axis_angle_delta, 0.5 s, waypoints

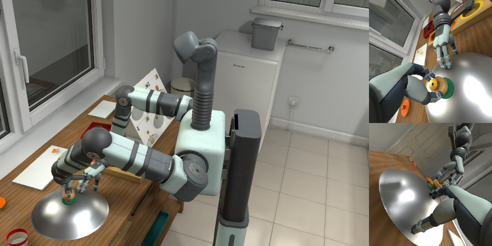R 486 -53 43, 22 44 -87, 39 78 49, 80, tips 13 -7 104, 20 86 105, 5 86 105, -8 33 56. L 531 42 112, -1 1 -100, -41 91 1, 35, tips 12 -16 104, 21 -63 105, 5 -64 105, -8 -34 52. Base. Camera 45 1143 1131, 5 -86 -51, -99 -10 7

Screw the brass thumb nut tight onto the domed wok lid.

right position: -0.2 -0.1 -0.8; rotation: -0.80 0.60 0.05 1.9; gripper: 6.5; thumb: 0.0 0.0 0.0; index: 0.0 0.0 0.0; middle: 0.0 -1.4 0.1; ring: 0.0 0.0 0.0
left position: 0.1 -0.1 0.1; rotation: 0.01 -0.01 1.00 57.7; gripper: 3.7; thumb: 0.0 0.1 0.0; index: -0.1 0.0 0.0; middle: 0.0 0.0 0.1; ring: 0.0 0.1 0.3
base: 0.0 0.0 0.0
